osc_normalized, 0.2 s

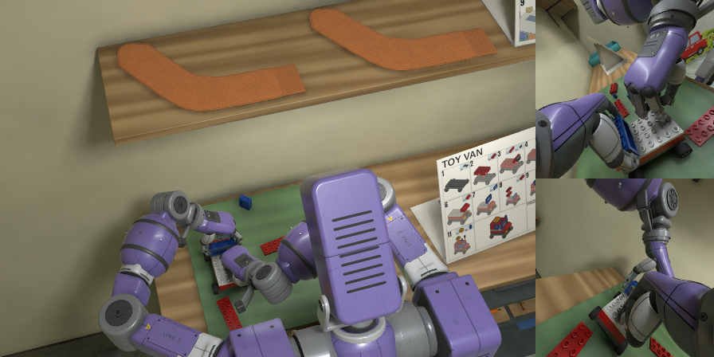R 433 173 859, 23 8 -97, 91 35 24, 0, tips 21 44 81, 17 48 125, 7 43 75, -10 40 66. L 507 175 866, -7 -2 -100, 0 100 -2, 39, tips 15 -9 124, 15 -81 125, 6 -45 63, -10 -43 56. Base. Camera -371 313 2361, 57 -16 -81, -28 -96 0

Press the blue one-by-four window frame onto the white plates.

[0.000, 0.000, 0.000, 0.000, 0.000, 0.000, 1.00, 0.000, 0.000, 0.000, 0.000, 0.000, 0.000, 0.000, 0.000, 0.000, 0.000, 0.000, 0.000, 0.000, 0.000, -0.023, 0.000, 0.000, 0.000, 0.50, 0.000, -0.007, 0.000, 0.000, 0.000, 0.000, 0.000, 0.000, 0.000, 0.000, 0.000, 0.000, 0.000, 0.000, 0.000]
